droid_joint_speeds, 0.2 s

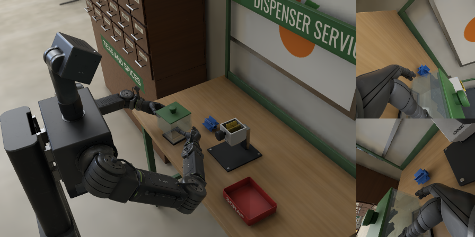R joints 50 8 -87 70 -77 1 -119, 497 212 853, -19 98 -1, 88 17 -45, 81, tips 13 -10 103, 20 89 104, 6 89 105, -8 34 55, -18 33 50. L joints -9 43 10 79 122 -57 20, 463 370 852, 23 -97 -1, -87 -21 44, 81, tips 12 11 103, 20 -89 104, 6 -90 106, -8 -34 56, -18 -33 50. Torso joints 720. Base. Camera 1 -973 1945, 29 73 -62, 91 -42 -7

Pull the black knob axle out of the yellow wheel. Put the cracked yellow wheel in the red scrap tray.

[-0.56, 0.13, 0.87, 0.19, 0.14, 0.50, -0.33, 0.04, -0.002, 0.027, 0.001, 0.000, -0.040, 0.005, 0.000, -0.035, 0.001, 0.000, 0.000, 0.000, 0.000, 0.000, 0.000, 0.26, 0.14, -0.06, -0.08, -0.13, -0.13, -0.24, 0.05, 0.000, -0.035, 0.005, 0.000, 0.050, 0.005, 0.000, 0.031, -0.002, 0.000, 0.000, 0.000, 0.000, 0.000, 0.000, 0.000, 0.000, 0.000, 0.00]
